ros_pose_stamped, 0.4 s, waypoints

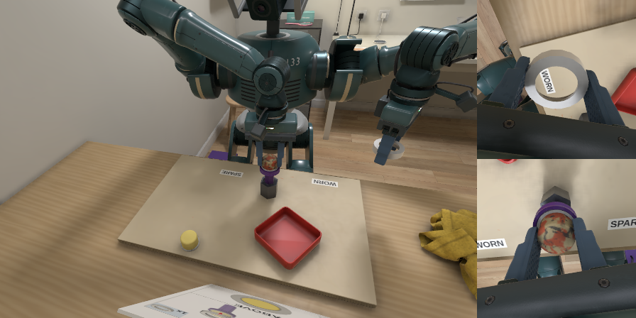R 358 16 131, 0 1 -100, 0 -100 -1, 36. L 364 267 180, 0 0 -100, 82 -57 0, 58. Base. Camera 836 33 509, -77 -15 -61, -16 99 -5
right_pose: {position: {x: 0.3578, y: 0.0158, z: 0.1313}, orientation: {x: -1.000, y: 0.001, z: 0.002, w: 0.003}}
right_gripper: {position: 0.0358}
left_pose: {position: {x: 0.3635, y: 0.2666, z: 0.1795}, orientation: {x: 0.885, y: 0.465, z: -0.002, w: 0.000}}
left_gripper: {position: 0.0577}
base: {forward: 0.0000, left: 0.0000, turn_left: 0.000}

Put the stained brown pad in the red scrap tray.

right_pose: {position: {x: 0.3960, y: 0.0290, z: 0.1504}, orientation: {x: -1.000, y: 0.001, z: 0.001, w: 0.004}}
right_gripper: {position: 0.0299}
left_gripper: {position: 0.0479}
base: {forward: -0.0002, left: 0.0000, turn_left: 0.000}
